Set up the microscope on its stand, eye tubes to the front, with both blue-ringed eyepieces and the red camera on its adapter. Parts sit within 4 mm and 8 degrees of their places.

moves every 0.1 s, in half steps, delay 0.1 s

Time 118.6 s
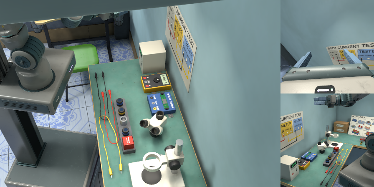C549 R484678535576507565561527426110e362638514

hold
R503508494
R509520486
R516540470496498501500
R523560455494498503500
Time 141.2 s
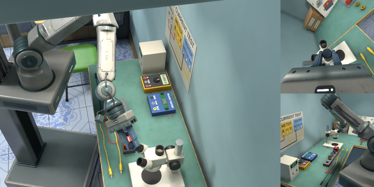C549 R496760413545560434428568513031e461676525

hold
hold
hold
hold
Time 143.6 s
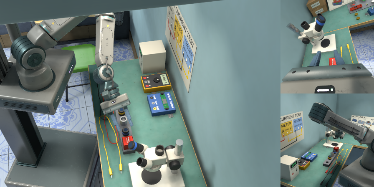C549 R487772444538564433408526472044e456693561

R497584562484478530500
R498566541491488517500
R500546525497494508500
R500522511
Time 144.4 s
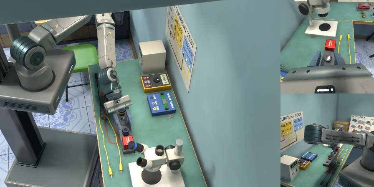C549 R487793459534564432411501455044e451715576

R500520500
R500530500e501540507
R500534500
R500534500
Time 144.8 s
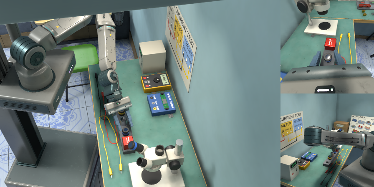C549 R487796459534564432410501455044e452719577

R500532500
R500528500
R500524500
hold
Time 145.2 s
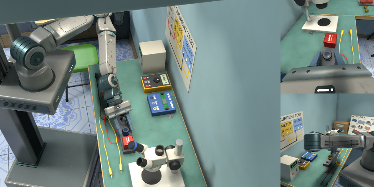C549 R487803459534564432410501455044e452728577

R499504499
hold
R500500500499500501474
hold
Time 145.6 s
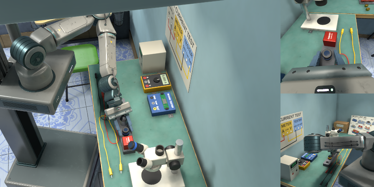C549 R487804459534565432410501455044e452729577

R500500500500500500500
R500500500
hold
hold
R500486500
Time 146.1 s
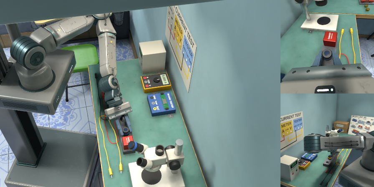C549 R487804459534564432410500456030e452729577

R500470500
R499454499
R496444493501502499500
R493430473504508490500
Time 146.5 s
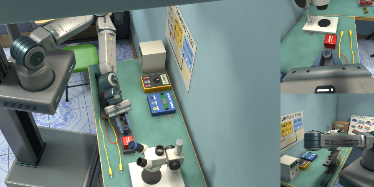C549 R487799459534564432411500455030e452723577

R489422446509514480500
R483420418514520472500
R482422399516526468500
R481428387517528466500
